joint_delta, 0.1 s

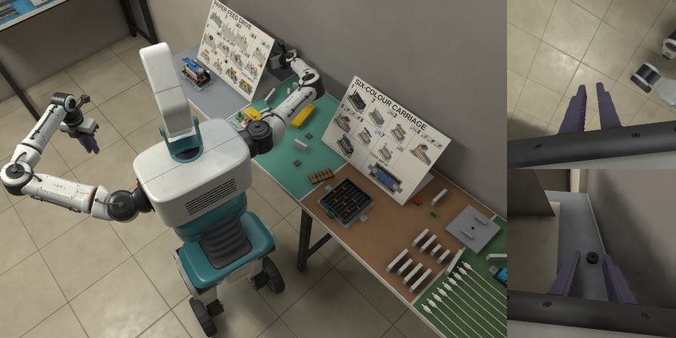R joints 83 73 -110 57 -15 14 -68, 637 -654 835, 87 -6 -49, -7 -100 0, 40. L joints 116 49 -108 98 107 -90 2, 470 261 937, 0 0 -100, -69 -72 0, 19. Torso joints 273. Base. Camera -701 169 2150, 51 -26 -82, -52 -85 -6

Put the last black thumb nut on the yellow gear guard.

R458459538438526517474500 B500500500
